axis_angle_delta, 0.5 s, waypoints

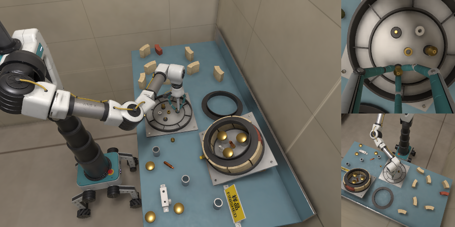R 602 63 35, 0 0 -100, 8 100 0, 18, tips 0 -15 199, 13 8 199, -13 8 199. Base. Camera 448 -791 1086, 8 62 -78, 98 -18 -4

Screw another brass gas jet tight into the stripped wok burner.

position: 0.0 0.0 0.0; rotation: 0.00 0.00 -1.00 68.0; gripper: 0.3; thumb: 0.0 1.5 -0.5; index: -1.9 -1.1 -0.7; middle: 1.9 -1.1 -0.8
